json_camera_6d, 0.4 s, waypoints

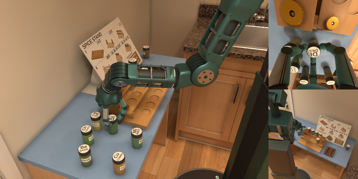R -90 114 903, 3 82 58, 73 38 -57, 39, tips 0 -27 153, 25 14 153, -23 13 154. Base. Camera 680, -3 -82 -57
{"arm": {"position": [-0.090, 0.114, 0.903], "rotation": [0.687, -0.434, 0.583, 0.726, 0.380, -0.573], "gripper": 0.039, "thumb": [0.000, -0.027, 0.153], "index": [0.025, 0.014, 0.153], "middle": [-0.023, 0.013, 0.154]}, "base": [0.000, 0.000, 0.000]}

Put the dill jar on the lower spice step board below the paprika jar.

{"arm": {"position": [-0.064, 0.101, 0.892], "rotation": [0.736, -0.407, 0.541, 0.676, 0.409, -0.613], "gripper": 0.022, "thumb": [0.000, -0.019, 0.149], "index": [0.013, 0.008, 0.148], "middle": [-0.011, 0.008, 0.148]}, "base": [0.000, 0.000, 0.000]}
